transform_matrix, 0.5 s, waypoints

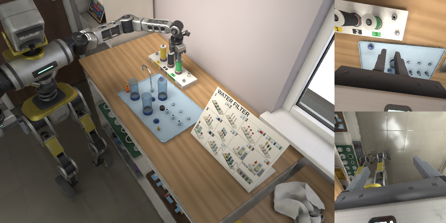R 288 -283 298, 0 0 -100, 0 -100 0, 110. L 347 651 203, 2 8 -100, 95 -30 -1, 21. Base. Camera 1129 -305 1111, -45 50 -74, 74 67 0
right matrix: 1.000 -0.002 0.001 0.288 -0.002 -1.000 0.000 -0.283 0.001 0.000 -1.000 0.298; gripper: 0.110
left matrix: 0.299 0.954 0.017 0.347 0.951 -0.299 0.075 0.651 0.077 -0.007 -0.997 0.203; gripper: 0.021
base: 0.000 0.000 0.000

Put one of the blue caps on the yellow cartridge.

left matrix: 0.161 0.987 0.024 0.414 0.971 -0.163 0.173 0.551 0.175 -0.004 -0.985 0.186; gripper: 0.031
